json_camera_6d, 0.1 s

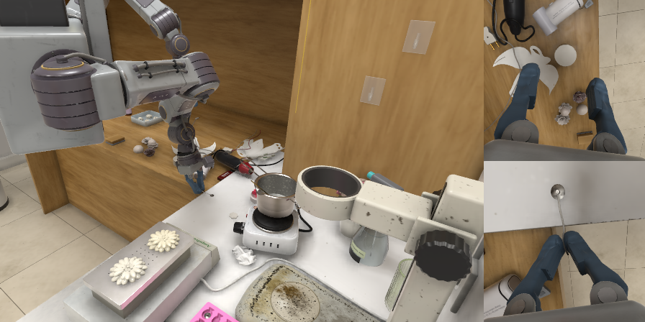R -130 83 939, 23 91 34, -44 41 -80, 1. L -184 -186 1004, 7 95 31, -84 23 -50, 50. Base. Camera 530, 5 -88 -47
{"right": {"position": [-0.130, 0.083, 0.939], "rotation": [0.869, -0.036, -0.493, -0.437, 0.412, -0.800], "gripper": 0.001}, "left": {"position": [-0.184, -0.186, 1.004], "rotation": [0.545, 0.226, -0.807, -0.835, 0.230, -0.499], "gripper": 0.050}, "base": [0.000, 0.000, 0.000]}

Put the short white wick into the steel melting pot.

{"right": {"position": [-0.127, 0.069, 0.929], "rotation": [0.874, -0.032, -0.485, -0.429, 0.417, -0.801], "gripper": 0.000}, "left": {"position": [-0.184, -0.186, 1.004], "rotation": [0.545, 0.226, -0.807, -0.835, 0.230, -0.500], "gripper": 0.050}, "base": [0.000, 0.000, 0.000]}
